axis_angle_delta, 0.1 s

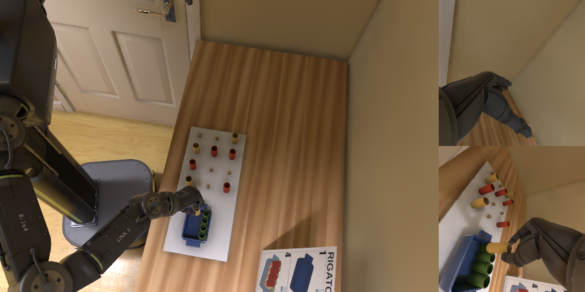R 456 -281 125, 39 -29 -87, 63 78 2, 10, tips 13 22 105, 13 52 106, 6 37 55, -8 35 50, -18 34 45. L 506 136 530, 74 -57 -34, -54 -82 19, 81, tips 13 10 103, 18 -89 104, 3 -89 105, -11 -90 102, -24 -88 86. Camera 476 -567 1165, 6 42 -91, 100 -9 2

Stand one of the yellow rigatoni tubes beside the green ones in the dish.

right position: 0.0 0.1 -1.8; rotation: -0.38 -0.92 0.00 0.4; gripper: 0.0; thumb: 0.1 0.5 -0.1; index: 0.1 -0.6 -0.2; middle: -0.1 0.0 0.1; little: 0.0 0.0 -0.1
left position: 0.0 0.0 0.0; rotation: -0.18 -0.96 0.22 0.1
